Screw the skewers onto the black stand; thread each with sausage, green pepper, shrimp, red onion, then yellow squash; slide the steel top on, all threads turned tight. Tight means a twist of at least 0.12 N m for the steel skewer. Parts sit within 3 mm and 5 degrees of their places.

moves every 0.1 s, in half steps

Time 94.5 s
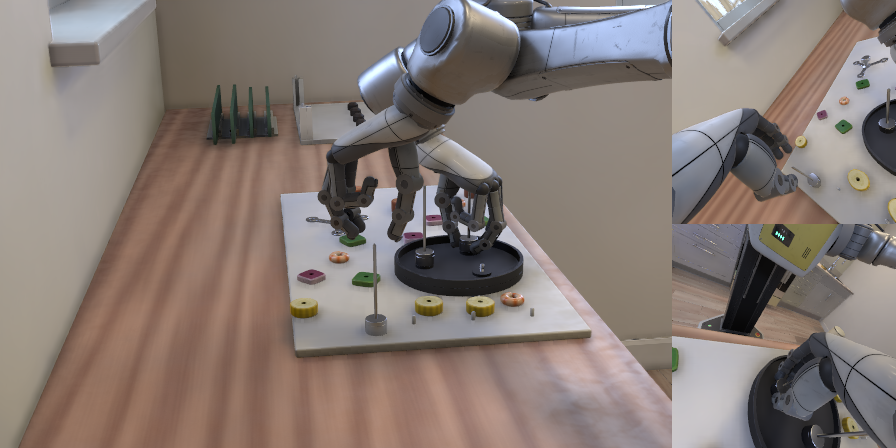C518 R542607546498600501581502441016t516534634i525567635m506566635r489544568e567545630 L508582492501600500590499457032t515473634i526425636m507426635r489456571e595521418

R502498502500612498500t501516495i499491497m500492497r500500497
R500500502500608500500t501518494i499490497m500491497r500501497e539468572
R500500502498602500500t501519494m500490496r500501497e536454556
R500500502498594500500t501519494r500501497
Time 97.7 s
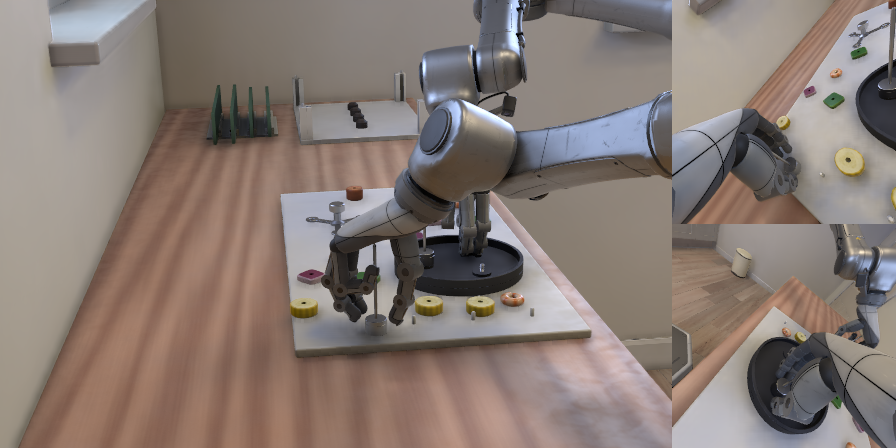C518 R542607546498600502511502401028t515528634i525573636m507572635r489543571e576533645 L508608492501600500590499457032t515473634i526425636m507426635r489456571e591536418

R502498500499394496500 L500518502t501496501i500506500m500504501
R502498500499388496500
R502498500499386496500e451536400 Lt501496500i500506500m500505500
R502498498501388496500t500501500i500498500m500498500 Lt501495500i500506500m500506500
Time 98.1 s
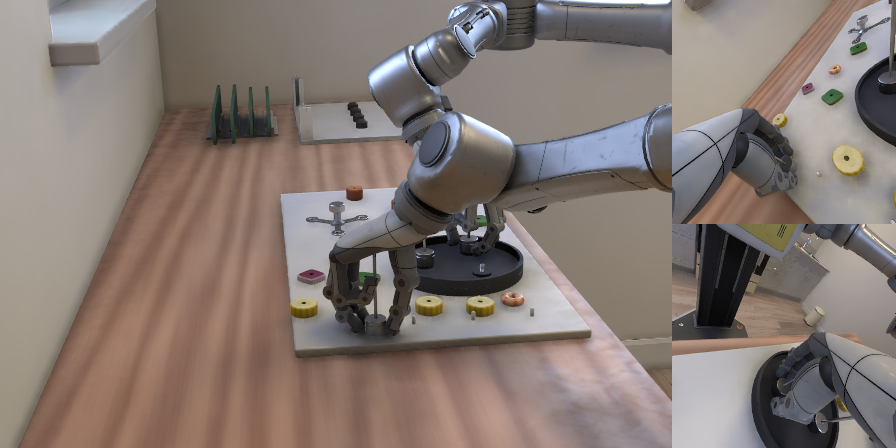C518 R542607546498600500578502438028t515528634i525573636m507572635r489543571e567542631 L508610492501600500590500457023t515470635i526431636m507430636r489456571e591538418

R502498498502406498500t501504500i500495500m500495500 Lt501494500i500506500m500506500
R502498500502432498500i500495500m500495500 Lt500500499i500506500m500503500
R502498502502464498500t501504500i500494500m500495500e487500458 Lt500497499i499502499m500502499
R502498500502486498500t500503501i500494500m500499500 Lt501491498i499504499m500504498r500500499
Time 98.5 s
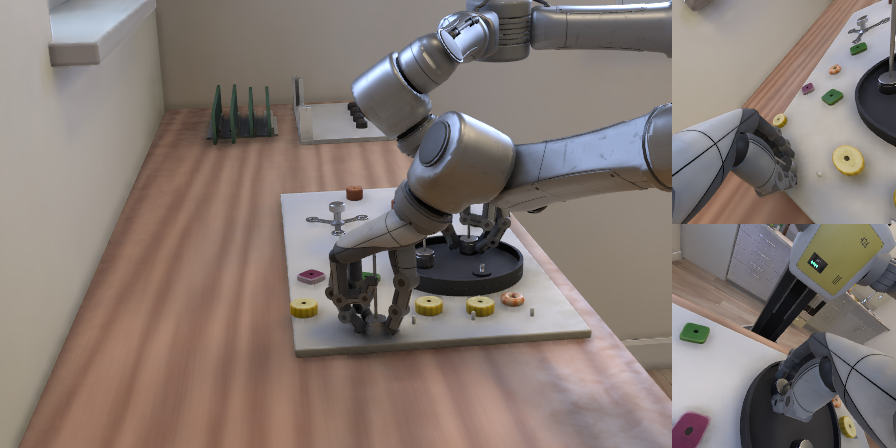C518 R542607546499600499599501483020t515532634i526568636m507568636r489543571e563544618 L508610492500600500590500457019t515470634i526435636m507433636r489456571e591538418

Rt500499500i500499499m500499499 Lt502484496i498505497m500506497r500500497
R500498502502500500500t500508498i499496498m500495498r500500499 L502500500498500500500t502483495i499507497m500507497
Rt501516495i499493497m499491497r500500497 Lt501484495r500500497
R502498500t502521493i498490497m499489496 Lt501484496i499508498m499508497r500500497
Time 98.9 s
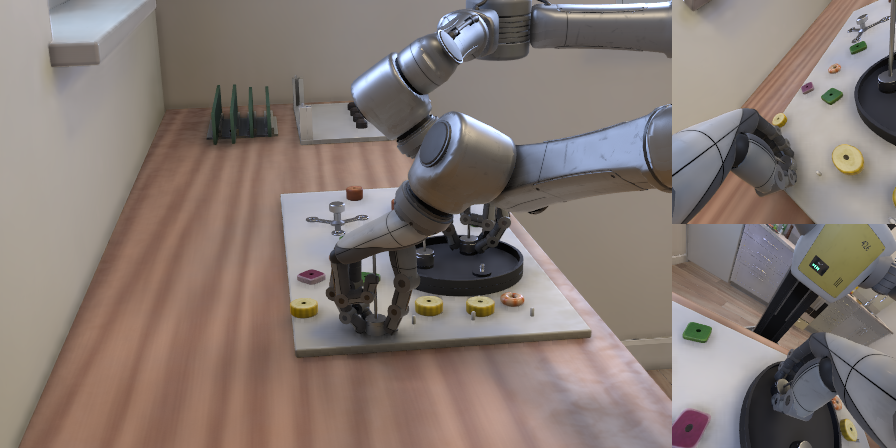C518 R542607546499600500599501485018t516533634i526567635m507567635r489543570e563544617 L508610492500600500590499457016t516467634i526435635m507434635r489456568e591538418

R502498500502504500500t502523492i498488496m499488495r500500497 Lt501485496r500500497
R502498500502522500500t503527489i498487495m499487493r500500497 Lt501485496r500500497
R502498500500544500500t503528489i498486495r500500497 Lt501484496m500507497r500499497
R502498500500572500500t502526490i498487496m500487494r500500497 Lt501484496r500499497
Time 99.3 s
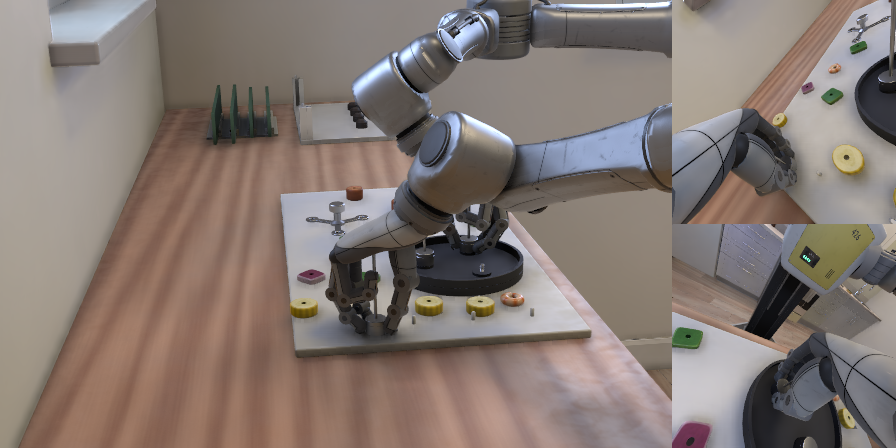C518 R542607546499600500595501469015t516534634i526566635m506565635r489543566e564544621 L508610492500600500590499457016t516467634i526436635m506434635r489456565e591538418

R502498502500594500500t502524491i498488496m500488495r500501497e525490574 Lt501484496r500499497
R502498502500604500500t501521493i498489497m500489496r500501497 Lt501484495r500499497
R502498502500606498500t502525491i497488496m500487495r500501497e538468578 Lt501484495
R500498502500606500500t502528489i497486495m500486494r500501498 Lt501484495r500499499
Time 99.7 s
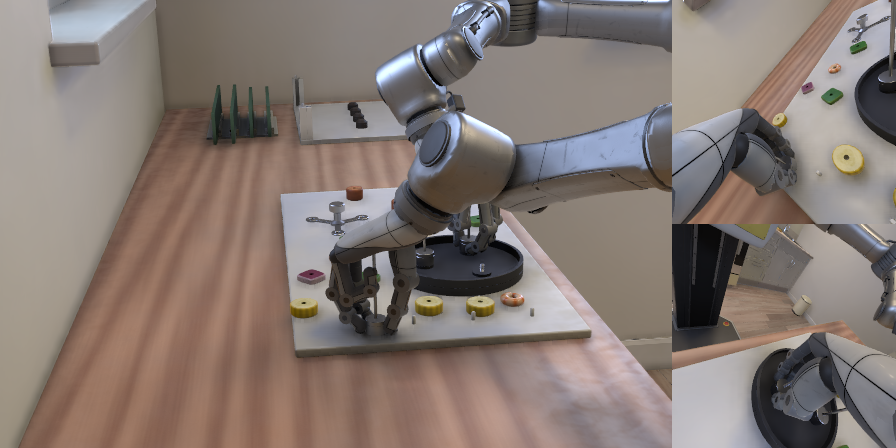C518 R542607546499600501551501414015t516534634i526565635m506566635r489545562e571539638 L508610492500600499590499457016t516467634i526436636m507434635r489455561e591538418

R500498500500604500500t502529488m500485493e538444554 Lt501484495r500499499
R500498500498594500500t502529488r500502499e529440533 Lt501484495
R500498502498582500500t502529488e521466522 L502500500t501484495
R502498502500572500500t502528489m499486493e513522526 Lt501484495
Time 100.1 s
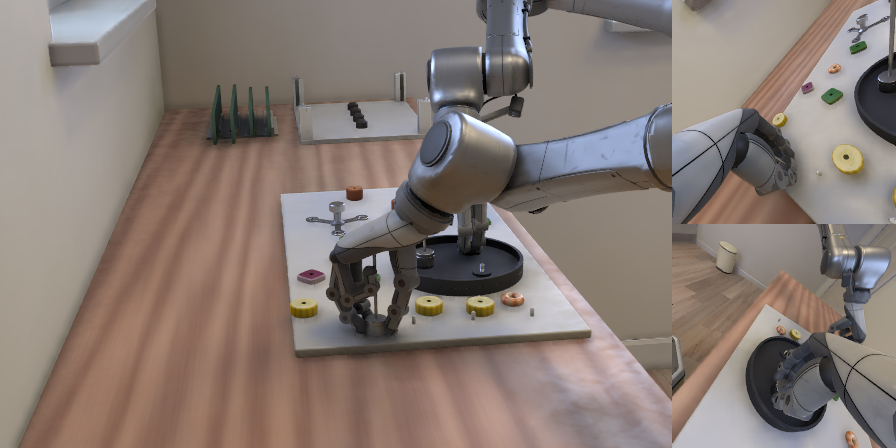C518 R542607546500600501486501401015t516534634i526565635m507566635r489546560e578529647 L508610492500600500590500457016t516467634i526436636m507434635r489454560e591538418

R502498502500564500500t502527489 Lt501484495
R502498502498554500500t502529488m499485493 Lt501484495
R502498500498532500500t502529488 Lt501484496
Rt502530488 Lt501484496
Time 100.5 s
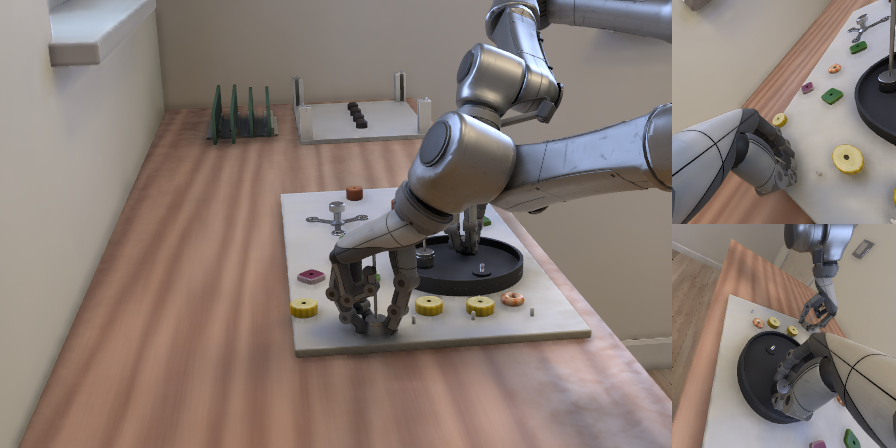C518 R542607546500600501452500412016t516533634i526565635m508566636r489547560e579536651 L508610492500600500590500457016t516467634i526436636m507434635r489454560e591538418

Rt503530488 Lt501484496
Rt503530488 Lt501484496
Rt501520493i498491497m499490496 L502496500t501484495
Rt500505499i499498499m500497499 L502484502t501484495
Rt500499500i500501500m500501500 L507466505t501484495
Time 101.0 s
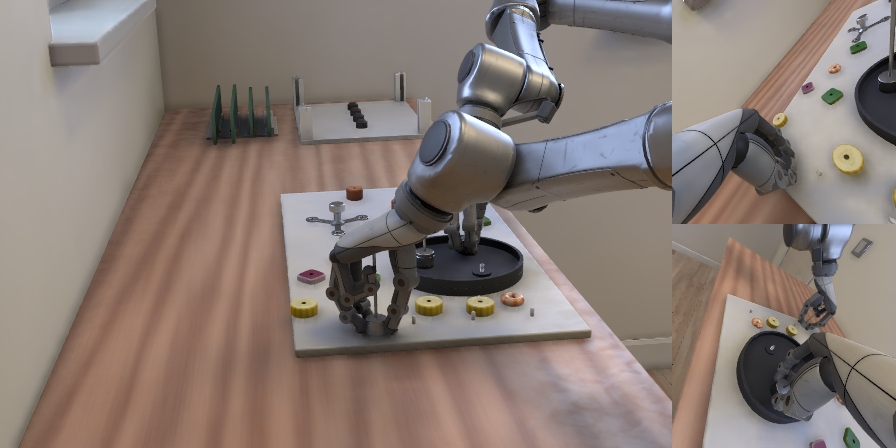C518 R542607546500600501452501412017t516532634i526565635m508567636r489547560e579537651 L508610492500600499590499457016t516467634i526436636m507434635r489454560e591537418

L520442518500496500500t501484495
R502492502i500501500m500501500 L535434534500492500500t501484495
R502478502t500500499i500501500 L551438549500490500500t501484495
R502458502500502500500t500498500i500503500m500502500 L563456559500488500500t501484495
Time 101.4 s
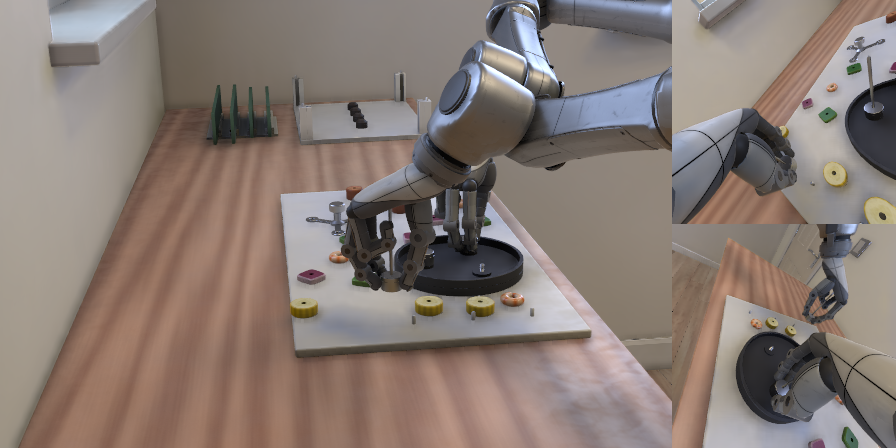C518 R542605546500600501451500413021t515531634i527568636m508569636r489547560e579536651 L514598498500600500592500462016t516467634i526436636m507434635r489454560e592531418

R502428502t499494500i499507500m499506499r500499503 L571476565500486500500t501484496
R502406502i499508500m499508499r500498506 L574494571500484500500t501484496e480500531
R501396504m499506499r500497507 L576504572500484500500t501484496e474502540
R497400515m499502500r500498507 L574508571500486498500t501484495e470506543
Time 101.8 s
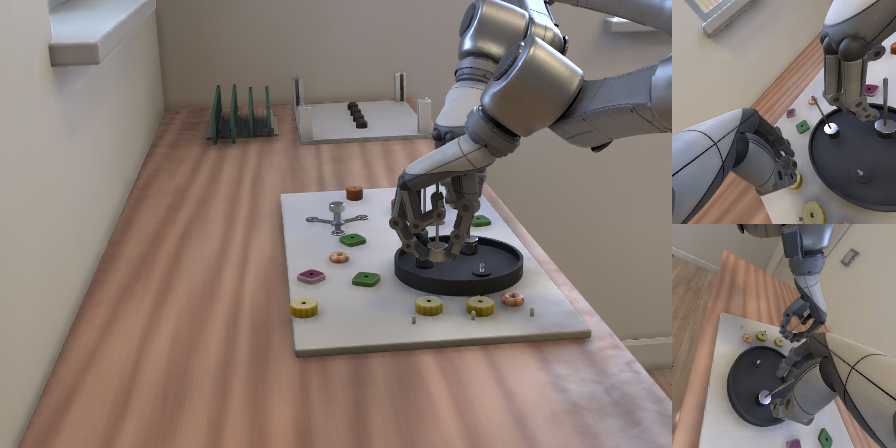C518 R542588547500600501450500413034t514526634i526575635m507576635r489545566e583525652 L529596512500600500596500472016t516467635i526436636m507434635r489454560e588531423

R490412531500502500500r500499505 L571506567500486498500t501484495m500507498e467506548
R484438550500506500500 L563508560500488498500t501484495e469508547
R476466572500508500500 L546504546500492500500t501484495e477504537
R471492586500508500500r500500501 L528502527500494500500t501484495
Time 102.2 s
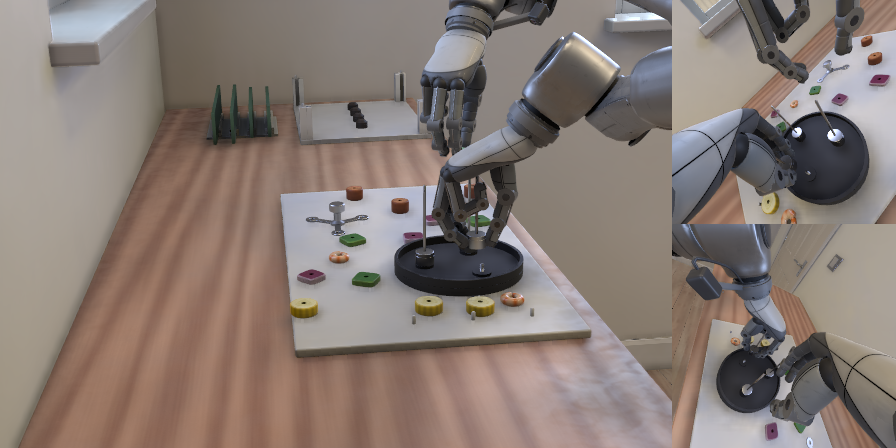C518 R538574557500600500447500415035t514525634i526576635m507576635r489544571e590517658 L542597525500600500598500481016t516467634i526436636m507434636r489454560e583531432

R470518592500508500500 L515500511t501484495
R470538592500510500500 Lt501484495m499507497
R469552590502510500500e532522534 Lt501484495
R471558586502508500500e526522527 Lt501484495
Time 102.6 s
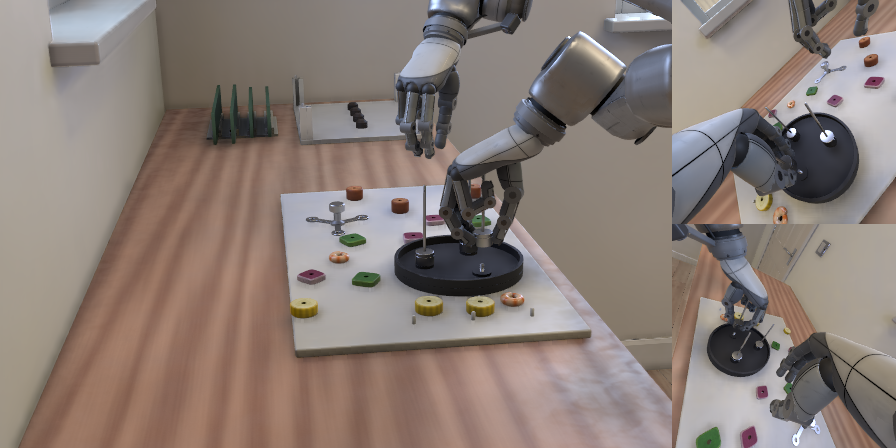C518 R531581576500600500442500419035t514525634i526576635m507576635r489543571e599521667 L543597526500600500598500482016t516467634i526436636m507434636r489454560e582531434

R472562583500508500500e521526524 Lt501484495
R474562583500508500500e519528523 Lt501484495
R474558581502508502500e516522517 Lt500484495
R478552570502506502500 Lt500484495
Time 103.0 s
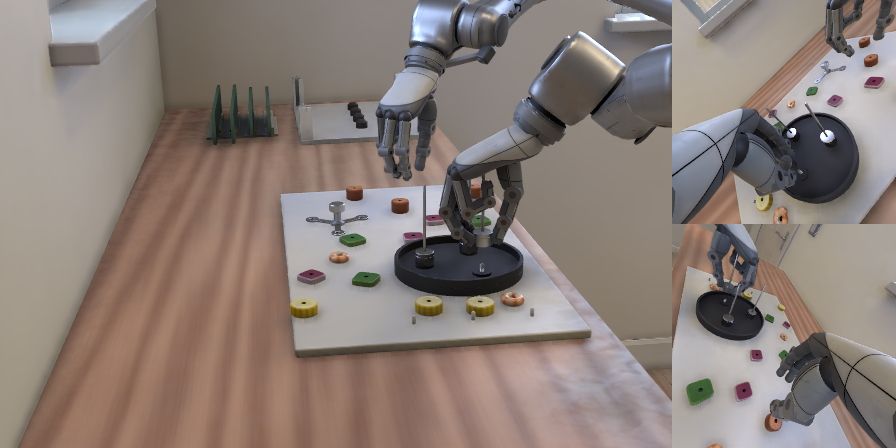C518 R525595594500600500438500422035t514525634i526576635m507576635r489543571e604525672 L543597526500600500598500482016t516467634i526436636m506434636r489454560e582532434

R484538550500506502500 Lt500484495
R490524531 Lt500484495
R497510513 Lt500484495
Lt500484495
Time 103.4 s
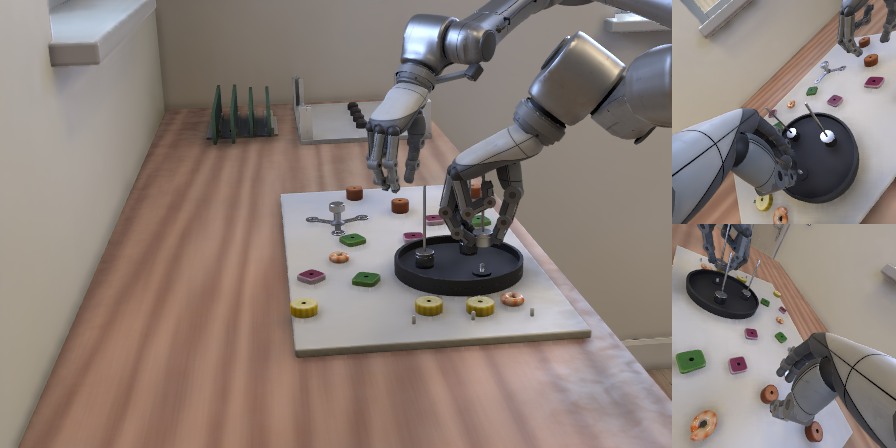C518 R522601602500600500436500424035t514525634i526576635m507576635r489543571e606528674 L543597526500600500598500482016t516467634i526436636m506434636r489454560e582532434

Lt500484495
Lt500484495
Lt500484495
Lt500484495
L502498498t500484495
R503496495 Lt500484495
Lt500484495
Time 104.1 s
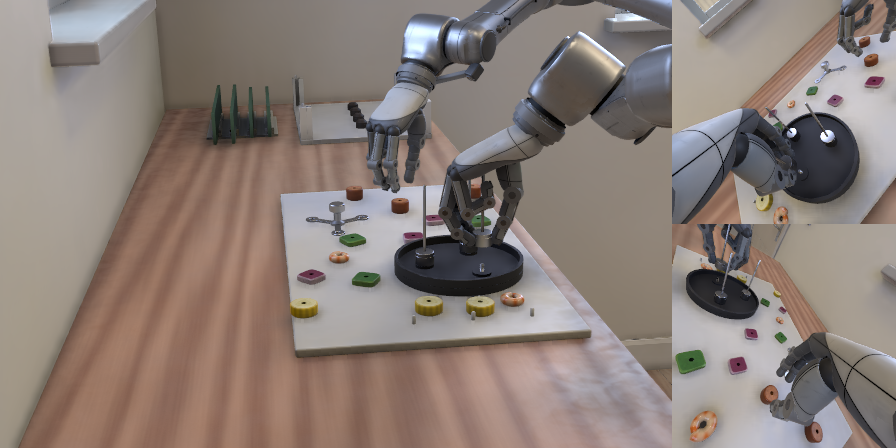C518 R522601602500600500436500424035t514525634i526576635m507576635r489543571e606528674 L543597526500600500598500482016t516467634i526436636m506434636r489454560e582532434

Lt500484495
Lt500484495
Lt500484495
L504510499t500484495
L504524501t500484495
L502532502t500484495
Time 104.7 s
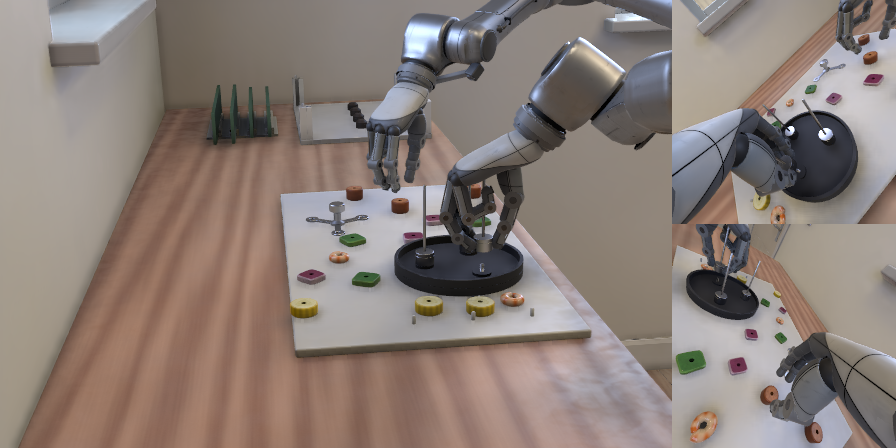C518 R522601602500600500436500423035t514525634i526576635m507576635r489543571e605528674 L543600526500600500598500482016t516467634i526436636m506434636r489454560e581534434

L502530500t500484495
L504526497t500484495
L502518498t500484495
L502510500t499485495
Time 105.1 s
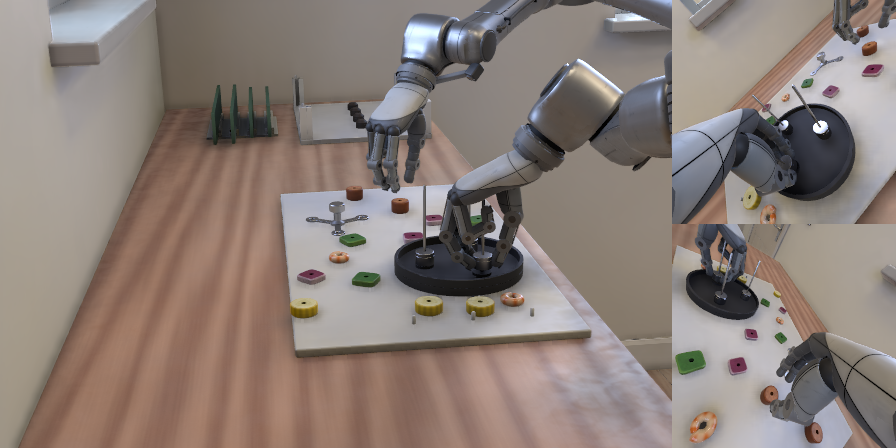C518 R522601602500600500436500423035t514525634i526576635m507576635r489543571e605528674 L543606527500600500598500482016t516467634i526436636m506434636r489454560e581538434

Lt499485495
Lt499484495
Lt499484495
Lt499484495i498508497
L504500497502516500500t500478493i497511496m500509496
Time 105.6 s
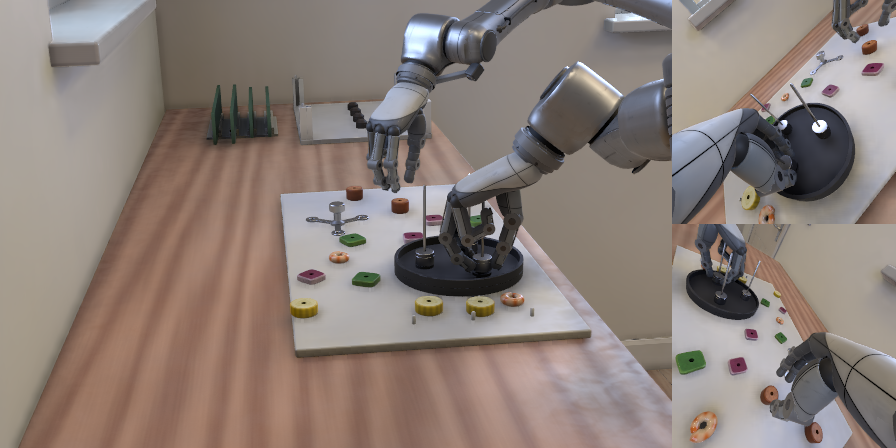C518 R522601602500600500436500424035t514525634i526576635m507576635r489543571e605528674 L543606527500600499598500481016t516467634i526436635m506434635r489454560e580539435

L504500497502538500500t500478493m500510496e516494470
L504502497502566498500t500478493
L504502497500590498500t500478493
L504502497502598500500t500478493e525460470
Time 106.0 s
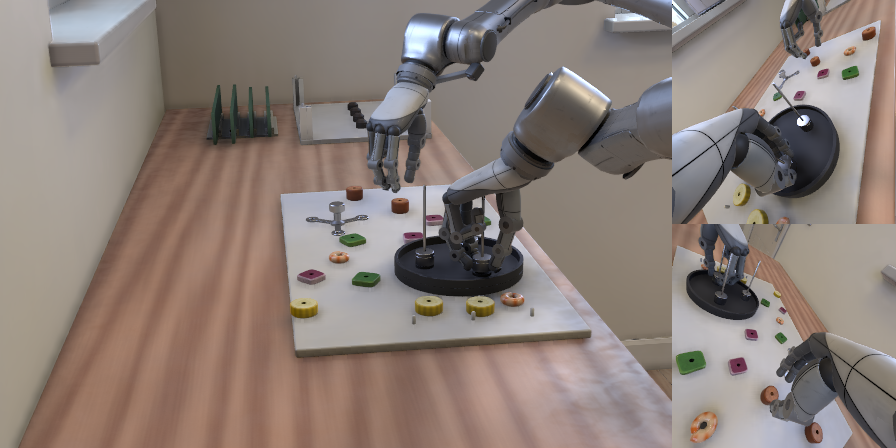C518 R522601602500600500436500423035t514525634i526576635m507576635r489543571e605528674 L543606527500600498576499435015t516466634i525436636m506434635r489454560e585536427

L504502497502594500500t500478493
L504502497502586498500t500478493e504412528
L501502496502574500500t499478493
R502498500 L499500496500566500500t499478493e488492523
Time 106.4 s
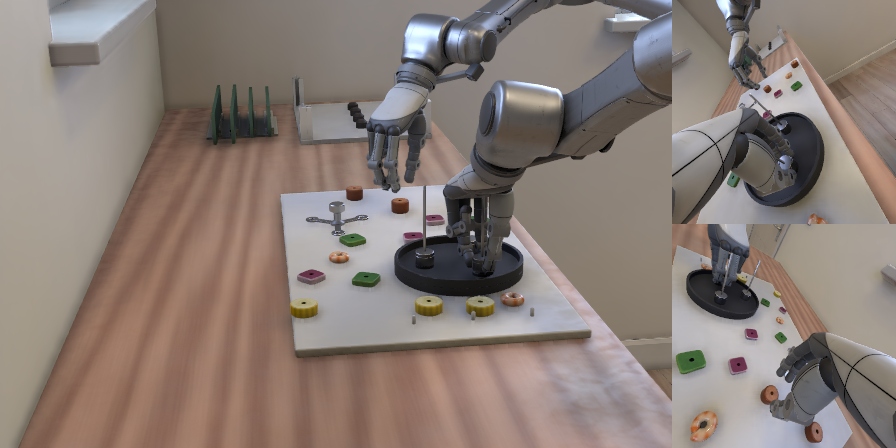C518 R522601602500600500436500424035t514525634i526576635m507576635r489543571e605528674 L543606527499600499527499404016t516467634i525435636m507434635r489454560e587520430

L500500498500562500500t499478493e482568500
L501502496500576498500t499478492e476606501
L501502496500594498500t499478492
L502500498500606498500t499479493
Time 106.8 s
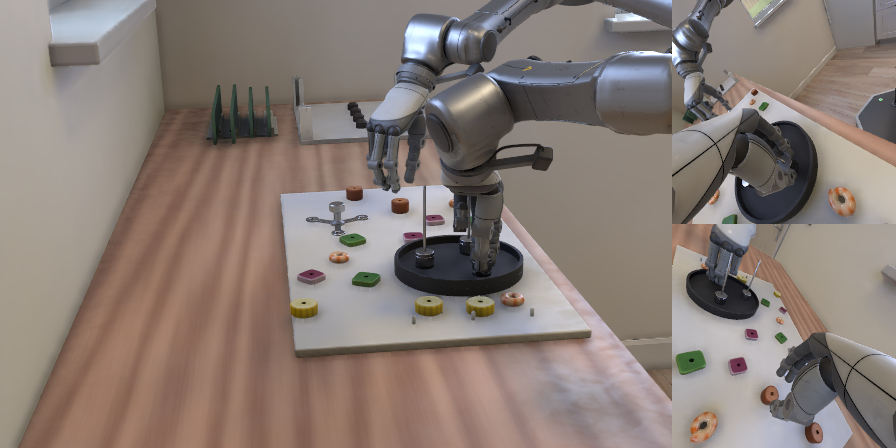C518 R522601602499600500436500424035t514525634i526576635m507576635r489543571e605528674 L543606526499600499469499405015t516466634i526435636m507434636r489454560e582536432

L502500500500610498500t499479493
L502500498500610498500t499479493e459536596
L502500498498610498500t499479493
L502500498498594498500t499479493e468502601
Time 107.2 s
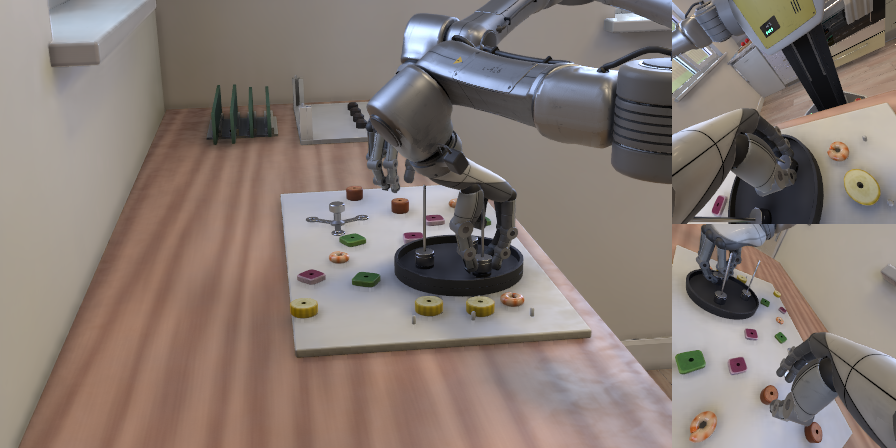C518 R522601602500600500436500424035t514525634i526576635m507576635r489543571e605528674 L543606526499600501411499454016t516466634i526435636m507434635r489454560e574544449

L502500498498572498500t499481493i498511496m500509496
L502500498498544500500t499491498i499505499m500504499
L502500498498520500500t500499500i500499500m500499500
Lt500501500
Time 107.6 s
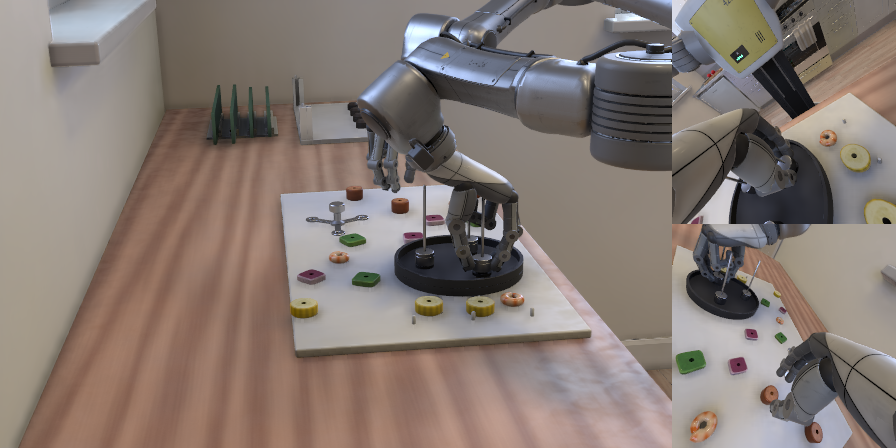C518 R522601602499600500436500423035t514525634i526576635m507576635r489543571e605528674 L543606526500600501402500480018t515468635i526434636m507433636r489454560e572544458

Li500499500m500499500
L502500500498484500500i500499500m500499500e500496498
L502500500498460500500t500501500i500498500m500498500
L502500498500430500500t499505500i500493500m500494500r500501502e515492444
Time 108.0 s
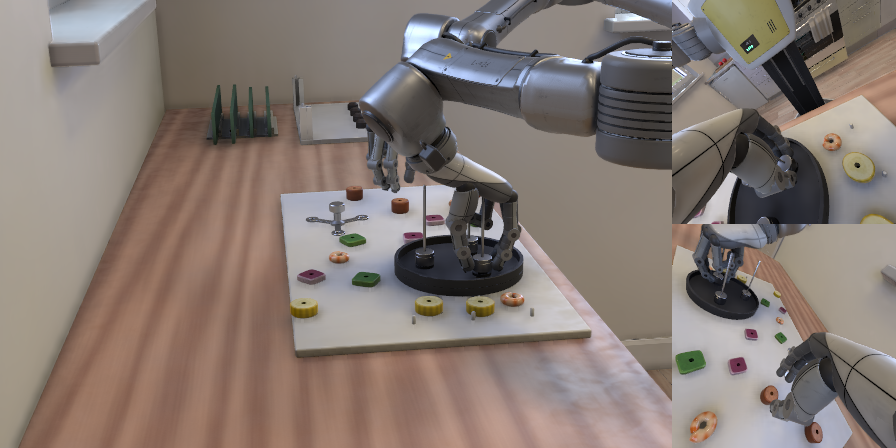C518 R522601602500600500436500423035t514525634i526576635m507576635r489543571e605528674 L543606526499600500408499461021t515469634i526432636m507431636r489454560e572543456

L502500498500404500500i499492500m500495500r500501505
L502498498500390500500t500503500m500497500r500501506e532476410
L502498498500388500500t500499500i500499500r500501506
L502498500502392500500r500501506
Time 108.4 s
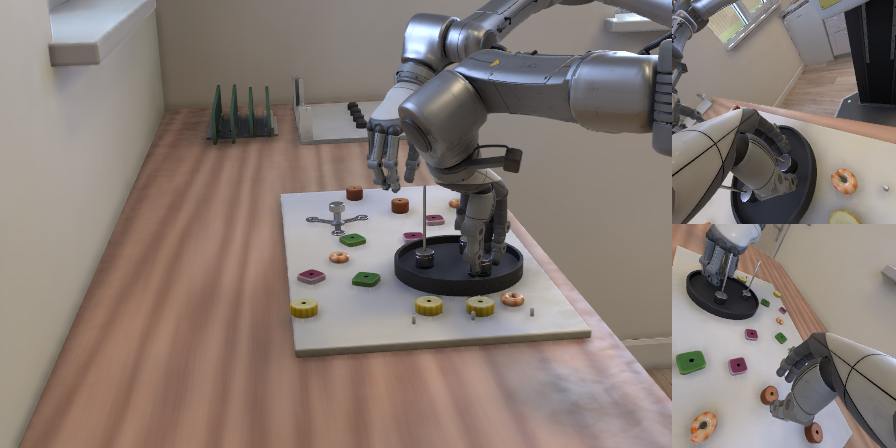C518 R522601602500600500436500424035t514525634i526576635m507576635r489543571e606528674 L543606526499600498462498408030t515472634i525426636m507427636r489455567e579538438

L502500500502398500500r500501505e536438448
L500498500502408500500e529410480
L500498498502422500500
L502498498502432500500e515446503
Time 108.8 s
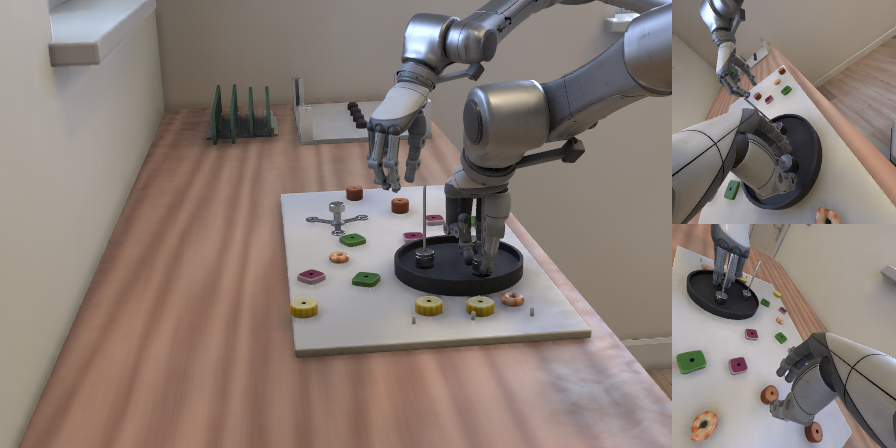C518 R522601602500600500436500424035t514525634i526576635m507576635r489543571e605528674 L543606526499600498523499403028t515471634i526427636m507427636r489456571e586521432

L506500499502438498500e508520478
L506502501502426498500e501598455
L502500498502406500500
L500498498502392502500
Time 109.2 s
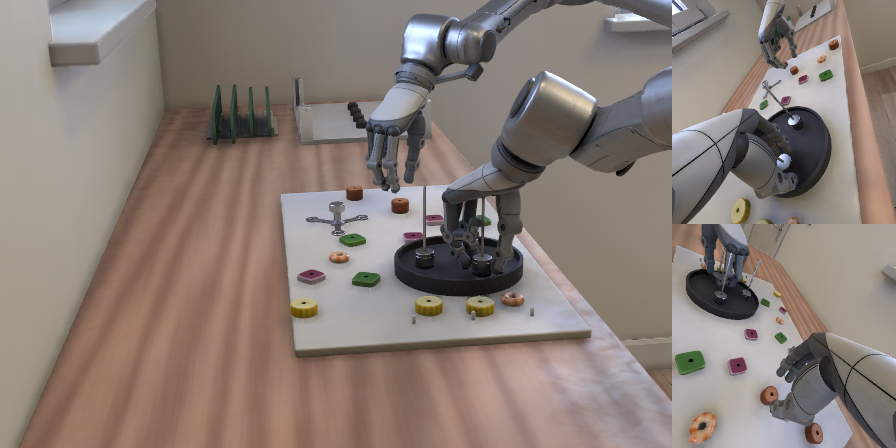C518 R522601601500600500436500423035t514525634i526576635m507576635r489543571e605528674 L544606526502600499573498432028t515471634i526427636m507427636r489456571e586532426

L500498500501386504500
L498498500500384502500
L500498498500386502500t500499500i500502500m500501500e455518587
L502498498500400502500t501496500i500505500m500505500
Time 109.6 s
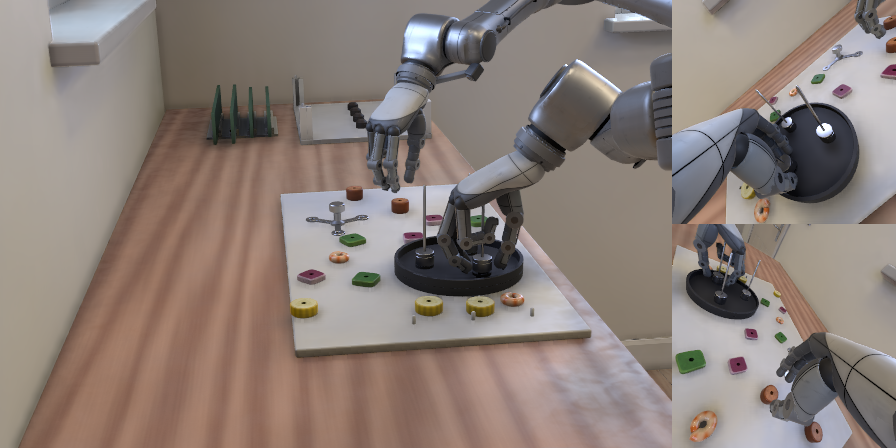C518 R522601602500600500436500423035t514525634i526576635m507576635r489543571e605527674 L544606527501600501600499506027t515471634i526428636m507427636r489456571e579540437

L502498498498420502500t501495500i500506500m500506500
L503498495498450500500t501495500i500506500m500506500
L503498495500480500500t501495500i500506500m500506500
L504498497500496500500t500498499i500502499m500502499
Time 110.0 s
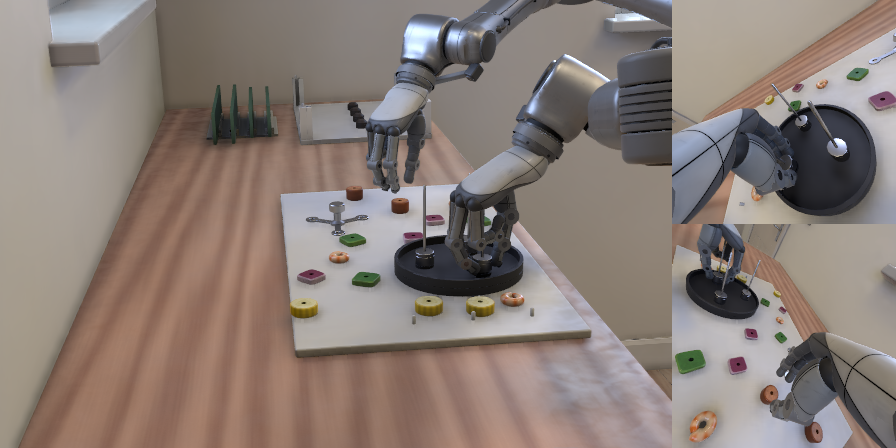C518 R522601602500600500436500423035t514525634i526576635m507576635r489543571e605527673 L543606527500600500593500536018t516468635i526433636m507432637r489456571e575541447

Lt501490497i499505498m500505497r500500499
Lt502482494i498509496m500508495r500500497
L502498498502514500500t502478493i498511496m500511495e505494487
L502498498502538500500t502479493r500500497
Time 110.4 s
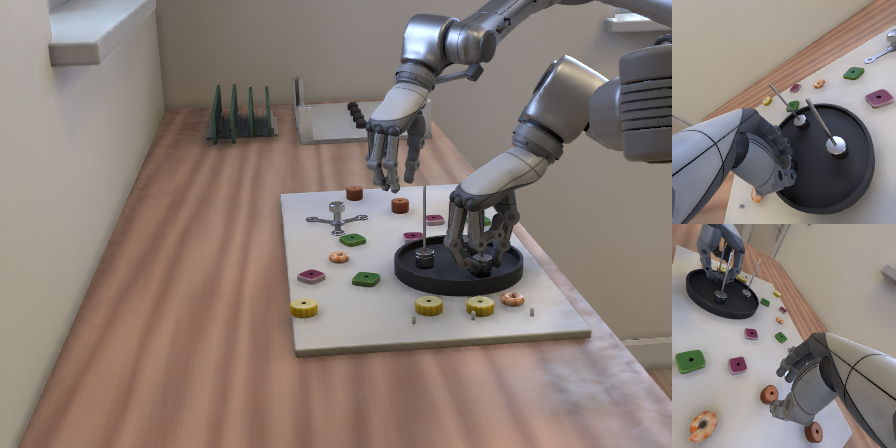C518 R522601602500600500436500424035t514525634i526576635m507576635r489543571e605527674 L543606527501600500596499529016t516466634i526434635m507433635r489456568e575541447

L504498497502566500500t501482494i498509497m500508497r500500497
L502498498502594500500t502480493i498510497m499509496r500500497e536496417
L502498498502610500500t502480493m499510496r500500497
L504498497502614500500t502479493r500499497e544484424
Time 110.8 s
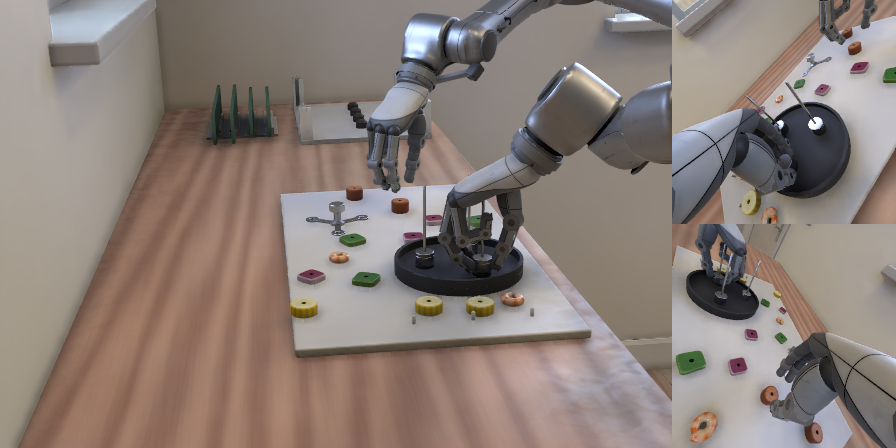C518 R522601602499600500436500423035t514525634i526576635m507576635r489543571e605528674 L544606526501600498593498463015t516465634i526434635m506433635r489456565e581539433

L502498498502614500500t502480493i498511496r500499497
L504498497504612499500t501480493r500499497e525440474
L502498498504602499500t501480493
L500498498504584499500t501480493r500499498
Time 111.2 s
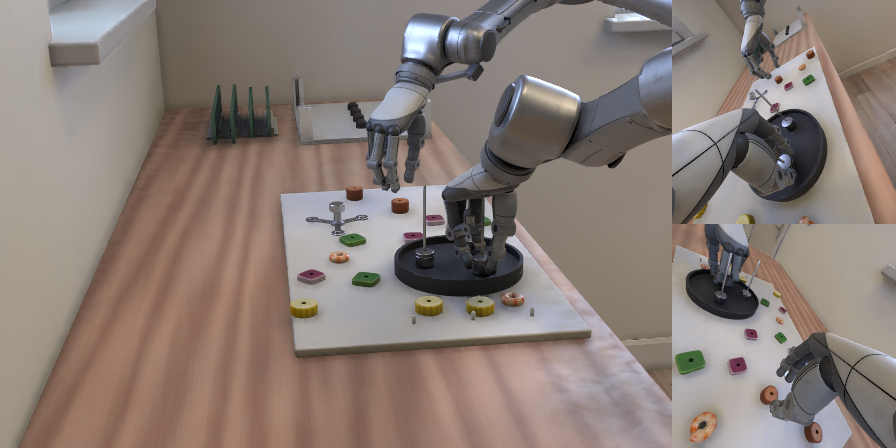C518 R522601602500600500436500424035t514525634i526576635m507576635r489543571e605527674 L544606526500600498542498409015t516465634i526434635m506433635r489455561e587527427

L498498498502572500500t501480493e491474526
L498498498500572500500t501480493r499499499e482554510
L500498498500586498500t501480493m500509497e473604510
L500498498502600498500t501480493
